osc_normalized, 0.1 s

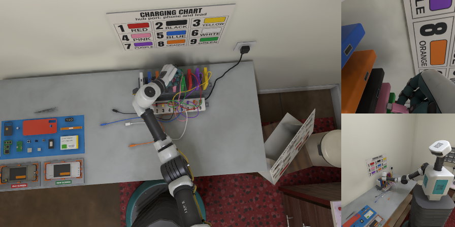R 538 -540 994, -38 -58 -73, 72 -68 16, 0, tips 14 36 105, 19 56 108, 7 45 62, -10 43 56, -22 42 51. Base. Camera 283 -297 2091, 14 -10 -99, -63 -78 -1

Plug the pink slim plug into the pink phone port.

[0.000, 0.000, -0.004, 0.000, 0.000, 0.000, 1.00, 0.000, 0.000, 0.000, 0.000, 0.000, 0.000, 0.000, 0.000, 0.000, 0.000, 0.000, 0.000, 0.000, 0.000, 0.000, 0.000, 0.000, 0.000]
